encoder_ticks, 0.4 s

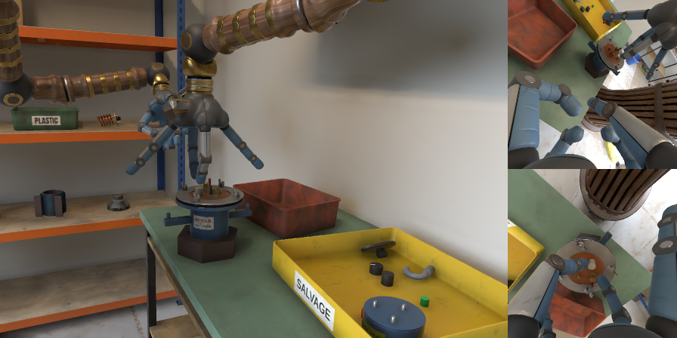R joints 24 76 -114 123 65 -79 29, 424 18 188, -1 0 -100, 25 97 0, 29, tips 0 -24 179, 144 0 159, 0 25 179, -146 0 158. L joints 92 41 -90 105 92 -97 98, 499 291 219, -11 -76 -65, -10 -64 76, 14, tips 0 0 178, 34 0 132, 0 -34 132, -34 0 132. Torso joints 517. Base. Camera 16 -762 401, 57 79 -22, 82 -58 4
2324,2909,755,3451,2785,1150,2380,29,0,-24,179,144,0,159,0,25,179,-146,0,158,3089,2515,1020,3239,3095,950,3165,14,0,0,178,34,0,132,0,-34,132,-34,0,132,517,0,0,2048

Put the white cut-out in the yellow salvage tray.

2320,2888,722,3424,2753,1176,2375,29,0,-24,178,146,0,158,0,24,179,-146,0,158,3089,2515,1020,3239,3095,950,3165,14,0,-1,178,34,0,132,0,-34,132,-34,0,133,517,0,0,2048
